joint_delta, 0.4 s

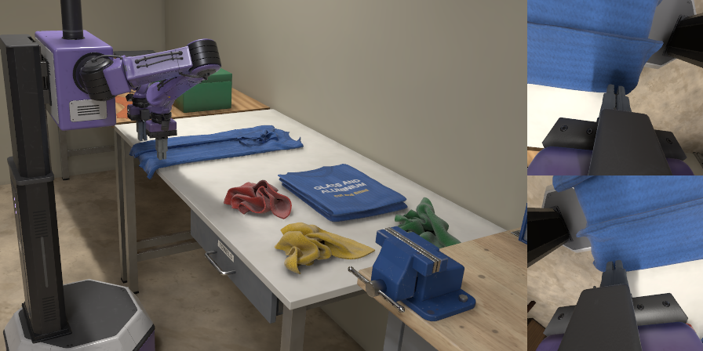R joints 108 25 54 130 -76 -69 31, 305 -64 839, 0 0 -100, 100 0 0, 4. L joints 61 58 94 139 -82 -106 25, 306 150 839, 0 0 -100, -100 0 0, 6. Torso joints 742. Base. Camera -334 -1903 1546, 46 81 -37, 88 -48 5

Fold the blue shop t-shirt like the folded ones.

R535530552410641438371516 L583469553410642447457513 B500500500
